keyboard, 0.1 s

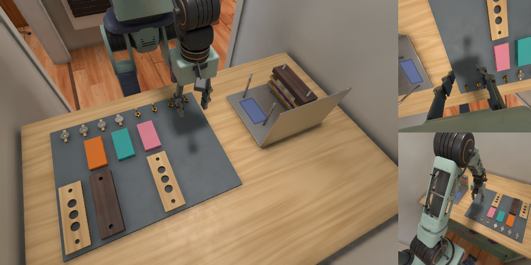R 7 493 402, 0 100 0, -91 0 -41, 61. Base. Camera 605, 4 84 53, 100 -5 0

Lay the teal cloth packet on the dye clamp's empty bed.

> a21 f3 s7
